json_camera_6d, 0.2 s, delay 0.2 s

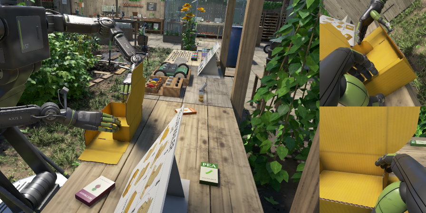R -230 77 1011, 33 43 84, 94 -14 -30, 96, tips 16 -20 119, 21 113 119, 5 117 120, -13 115 117, -28 111 98. L -170 -34 1215, -9 99 10, 15 -9 99, 36, tips 15 -21 124, 22 -72 125, 4 -72 126, -13 -72 122, -27 -75 109. Base. Camera 514, 5 -93 -37
{"right": {"position": [-0.230, 0.077, 1.011], "rotation": [0.009, -0.892, 0.451, 0.944, -0.140, -0.298], "gripper": 0.096, "thumb": [0.016, -0.020, 0.119], "index": [0.021, 0.113, 0.119], "middle": [0.005, 0.117, 0.120], "ring": [-0.013, 0.115, 0.117], "little": [-0.028, 0.111, 0.098]}, "left": {"position": [-0.170, -0.034, 1.215], "rotation": [-0.985, -0.102, 0.138, 0.147, -0.086, 0.985], "gripper": 0.036, "thumb": [0.015, -0.021, 0.124], "index": [0.022, -0.072, 0.125], "middle": [0.004, -0.072, 0.126], "ring": [-0.013, -0.072, 0.122], "little": [-0.027, -0.075, 0.109]}, "base": [0.000, 0.000, 0.000]}

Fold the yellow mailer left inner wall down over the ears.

{"right": {"position": [-0.239, 0.088, 1.021], "rotation": [0.059, -0.900, 0.433, 0.953, -0.079, -0.293], "gripper": 0.096, "thumb": [0.017, -0.020, 0.119], "index": [0.021, 0.113, 0.119], "middle": [-0.012, 0.101, 0.122], "ring": [-0.005, 0.097, 0.122], "little": [-0.028, 0.112, 0.097]}, "left": {"position": [-0.169, -0.025, 1.218], "rotation": [-0.984, -0.113, 0.141, 0.153, -0.106, 0.983], "gripper": 0.041, "thumb": [0.015, -0.021, 0.124], "index": [0.022, -0.072, 0.125], "middle": [0.002, -0.081, 0.130], "ring": [-0.013, -0.073, 0.122], "little": [-0.027, -0.075, 0.109]}, "base": [0.000, 0.000, -0.001]}
